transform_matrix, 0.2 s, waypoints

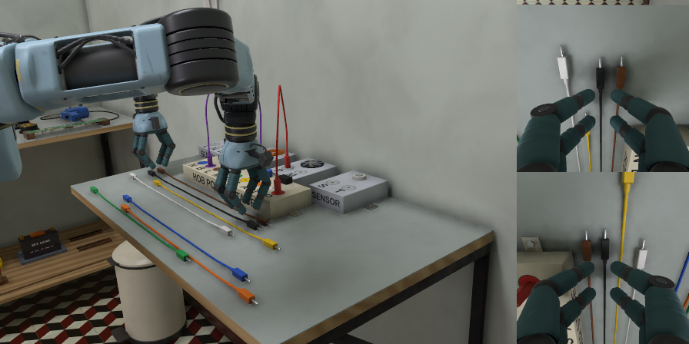R 488 -167 845, 0 7 -100, -100 0 0, 18, tips 18 -17 131, 19 17 131, -19 17 131, -19 -17 131. L 489 253 844, 0 -7 -100, 100 -1 0, 17, tips 19 17 131, 19 -17 131, -19 -17 131, -19 17 131. Base. Camera -4 -941 1199, 54 78 -30, 81 -58 -7
right matrix: 0.004 -1.000 -0.003 0.488 -0.998 -0.004 0.065 -0.167 -0.065 0.002 -0.998 0.845; gripper: 0.018; thumb: 0.018 -0.017 0.131; index: 0.019 0.017 0.131; middle: -0.019 0.017 0.131; ring: -0.019 -0.017 0.131
left matrix: 0.006 1.000 -0.002 0.489 0.998 -0.006 -0.070 0.253 -0.070 -0.002 -0.998 0.844; gripper: 0.017; thumb: 0.019 0.017 0.131; index: 0.019 -0.017 0.131; middle: -0.019 -0.017 0.131; ring: -0.019 0.017 0.131
base: 0.000 0.000 0.000

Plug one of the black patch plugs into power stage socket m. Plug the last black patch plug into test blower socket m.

right matrix: -0.005 -1.000 0.005 0.484 -0.998 0.005 0.065 -0.169 -0.065 -0.005 -0.998 0.827; gripper: 0.010; thumb: 0.018 -0.015 0.131; index: 0.019 0.013 0.131; middle: -0.019 0.014 0.131; ring: -0.019 -0.013 0.131
left matrix: 0.006 1.000 -0.002 0.485 0.998 -0.006 -0.070 0.252 -0.070 -0.002 -0.998 0.828; gripper: 0.009; thumb: 0.019 0.012 0.131; index: 0.019 -0.013 0.131; middle: -0.019 -0.013 0.131; ring: -0.019 0.012 0.131
